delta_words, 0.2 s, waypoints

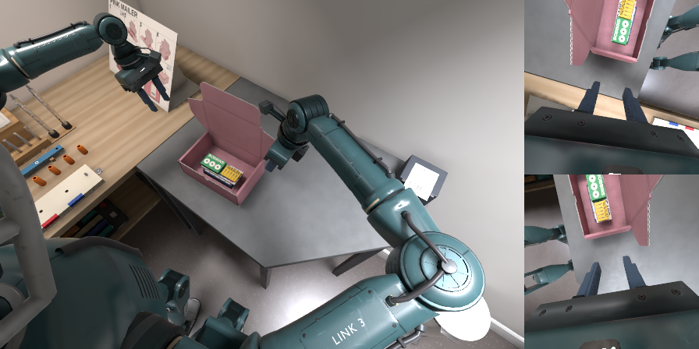R 33 543 357, -24 96 15, 53 0 85, 41. L -307 541 563, 24 96 -15, -52 0 -85, 42. Base. Camera 1594, 0 87 50, 100 0 0

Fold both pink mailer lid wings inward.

R right 6 up 4 away 44 tipaway 1 tipleft 2 L right 43 up 2 away 27 tipnear 1 tipright 2 B500500500
